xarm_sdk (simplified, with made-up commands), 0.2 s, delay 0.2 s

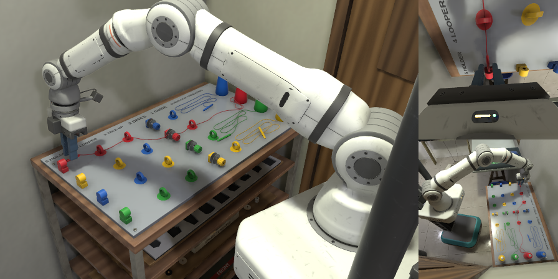R 666 373 44, -2 9 -100, -96 -27 0, 19. Base. Camera -237 520 649, 70 -46 -55, -53 -85 2
arm.set_servo_cartesian([665.7, 372.9, 44.4, -179.8, 5.2, -74.5])
arm.set_gripper_position(144)
base.move(0.0, 0.0, 0.0)

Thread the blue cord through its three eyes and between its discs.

arm.set_servo_cartesian([681.1, 298.5, 58.9, -179.7, 4.7, -74.0])
arm.set_gripper_position(113)
base.move(0.1, 0.0, 0.0)
